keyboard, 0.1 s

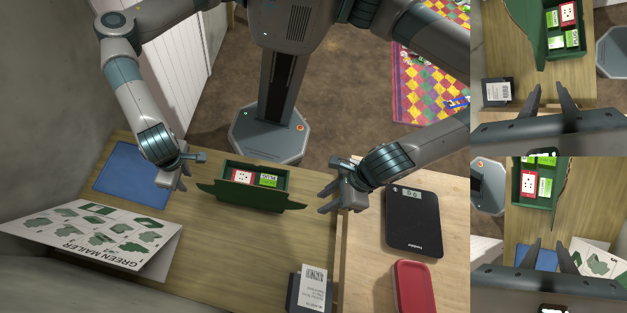R -180 713 249, 0 100 1, -21 1 -98, 40. L 244 724 179, -26 96 -9, 17 14 98, 40. Base. Camera 896, -3 91 42, 100 3 0

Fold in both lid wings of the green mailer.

R> d4 s1 L> a4 r1 s1 i1 l2
